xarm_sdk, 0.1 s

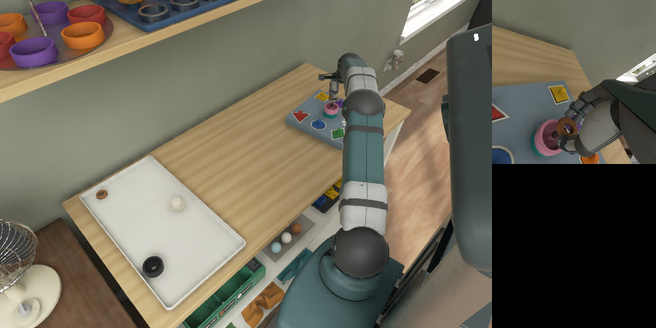R 458 -664 125, 0 0 -100, 49 -87 0, 28, tips 14 24 124, 24 66 125, 6 67 125. Base. Camera 16 422 898, 45 -53 -72, -78 -63 -2
arm.set_servo_cartesian([457.9, -664.5, 124.7, 180.0, -0.1, 29.6])
arm.set_gripper_position(244)
arm.move_thumb(14.4, 23.8, 124.3)
arm.move_index(23.9, 66.1, 125.1)
arm.move_middle(6.2, 66.7, 125.2)
base.move(0.0, 0.0, 0.0)

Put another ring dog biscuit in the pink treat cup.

arm.set_servo_cartesian([457.9, -664.6, 107.5, 180.0, -0.1, 29.6])
arm.set_gripper_position(114)
arm.move_thumb(14.4, 29.8, 123.3)
arm.move_index(22.9, 64.2, 124.3)
arm.move_middle(6.1, 63.7, 124.3)
base.move(0.1, 0.0, 0.0)
